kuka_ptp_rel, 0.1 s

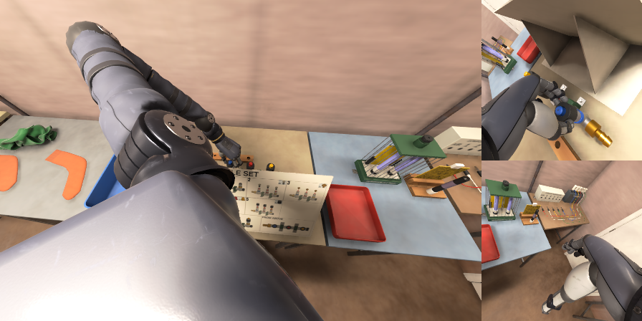R joints -2 119 20 113 104 -62 35, 475 -355 537, 0 0 -100, 100 0 0, 96, tips 15 -12 123, 21 106 124, 4 106 125, -13 107 122, -28 104 102. L joints 41 100 -97 116 140 -22 -102, 250 387 121, 0 0 -100, -45 89 0, 31, tips 16 -22 124, 24 -69 126, 6 -69 125, -10 -40 65, -21 -39 60. Torso joints 887. Base. Head 57 58. Camera 87 57 734, 29 44 -85, 83 -55 0

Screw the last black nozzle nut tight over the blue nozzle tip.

R: PTP_REL {A1 0.08, A2 -0.13, A3 -0.08, A4 -0.02, A5 -0.04, A6 -0.04, A7 -0.10}
L: PTP_REL {A1 0.57, A2 -2.31, A3 2.26, A4 -2.16, A5 -4.33, A6 -8.27, A7 -3.24}
L: GRIP(13.7)
L: SET_thumb({thumb_x 0.1, thumb_y -3.8, thumb_z -1.2})
L: SET_index({index_x -0.5, index_y 2.2, index_z -0.4})
L: SET_middle({middle_x -0.4, middle_y 1.8, middle_z -0.7})
